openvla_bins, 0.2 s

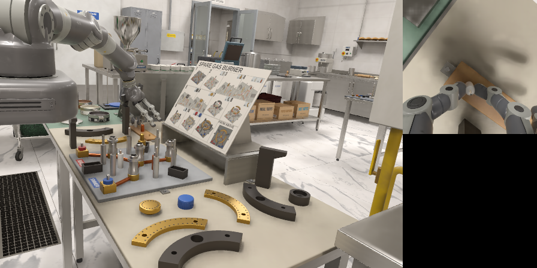R -316 -67 1503, 7 88 47, 92 12 -37, 9, tips 0 -17 174, 30 115 165, 0 15 177, -30 115 165. Base. Camera 405, 8 -96 -27

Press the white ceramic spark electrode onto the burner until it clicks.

129 115 125 128 128 128 0 128 128 128 128 124 130 128 128 128 128 124 130 128 128 128
